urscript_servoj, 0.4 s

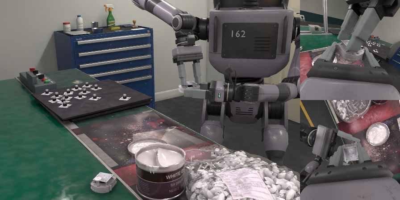R joints -48 141 47 103 -68 52 18, 502 -196 976, 30 18 -94, 53 -85 0, 43. L joints 43 -12 -37 60 -79 50 -76, 491 -204 945, 3 -100 4, -100 -3 1, 77. Torso joints 320. Camera 1697 -38 1311, -92 -24 -32, -24 97 -3
servoj([-0.8389, 2.4656, 0.8244, 1.7956, -1.1815, 0.9122, 0.3219]) # right
rq_move(138) # right
servoj([0.7547, -0.2058, -0.6503, 1.0509, -1.3856, 0.8729, -1.3319]) # left
rq_move(46) # left
set_torso([0.320])

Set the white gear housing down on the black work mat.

servoj([-0.8403, 2.4664, 0.8231, 1.7959, -1.1826, 0.9102, 0.3232]) # right
rq_move(16) # right
servoj([0.7546, -0.2059, -0.6495, 1.0513, -1.3843, 0.8728, -1.3326]) # left
rq_move(68) # left
